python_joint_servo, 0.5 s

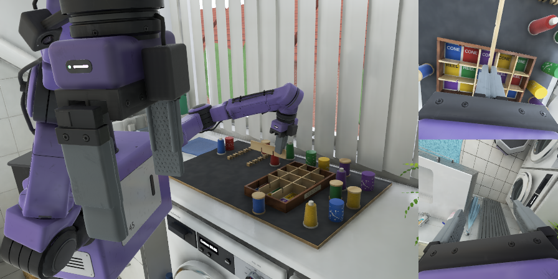R joints 162 -8 -52 59 86 -154 25, 403 -409 494, 0 0 -100, 0 100 0, 94. L joints 118 88 77 96 -28 -154 41, 394 545 156, -18 12 -98, 51 86 1, 3. Torso joints 741. Base. Camera 546 -631 622, -32 89 -33, 95 31 -7
right.servo_j([2.832, -0.145, -0.908, 1.025, 1.504, -2.688, 0.429])
right.gripper.move(0.094)
left.servo_j([2.051, 1.541, 1.340, 1.675, -0.488, -2.695, 0.715])
left.gripper.move(0.003)
torso.move(0.741)
base.move(0.000, 0.000, 0.000)

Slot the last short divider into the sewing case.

right.servo_j([2.833, -0.147, -0.909, 1.027, 1.504, -2.687, 0.429])
left.servo_j([1.814, 1.333, 1.457, 1.780, -0.579, -2.427, 0.831])
left.gripper.move(0.000)
